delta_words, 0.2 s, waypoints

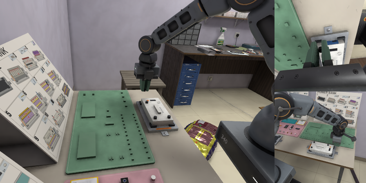R 60 312 684, -1 100 0, 97 1 23, 10. Base. Camera 1192, 4 44 90, 100 -9 0

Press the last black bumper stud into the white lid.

R right 36 down 3 near 26 tipaway 0 close 10 B500500500
